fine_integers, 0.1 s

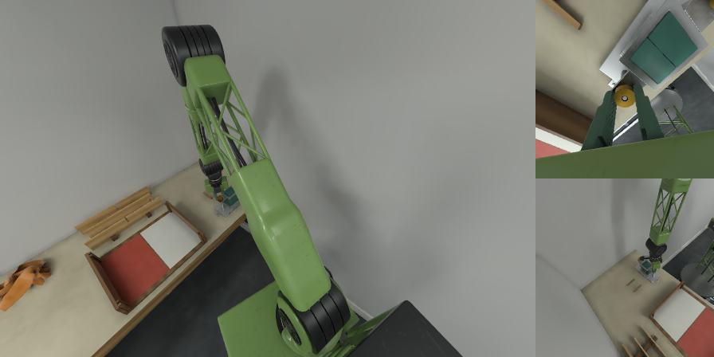R 720 50 102, 0 0 -100, -23 -97 0, 27. Camera 12 154 882, 63 -36 -69, -50 -87 0
71954,5027,10230,31196,-3650,-24,2683

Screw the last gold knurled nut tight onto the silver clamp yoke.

71951,5046,10247,30771,-6300,-26,0
